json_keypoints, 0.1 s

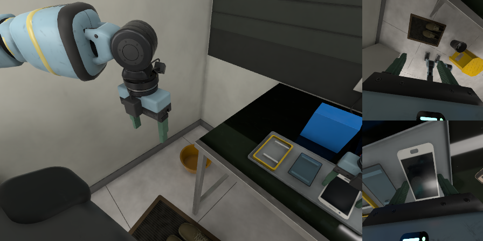R 660 -219 16, 1 0 -100, -31 -95 0, 73. L 418 286 198, -1 0 -100, -1 -100 0, 79. Base. Camera 201 46 506, 63 41 -66, 55 -84 0
{"right": {"points": [659.7, -218.9, 136.1, 674.6, -174.7, 16.1, 646.1, -263.6, 16.1]}, "left": {"points": [419.2, 285.4, 318.5, 418.1, 236.3, 198.3, 418.7, 335.4, 198.7]}, "base": [0.0, 0.0, 0.000]}

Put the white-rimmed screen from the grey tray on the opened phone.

{"right": {"points": [659.7, -219.2, 140.1, 674.3, -175.8, 20.2, 646.5, -262.5, 20.0]}, "left": {"points": [419.4, 285.4, 318.4, 418.2, 236.3, 198.2, 418.9, 335.4, 198.6]}, "base": [-0.2, -0.1, 0.000]}
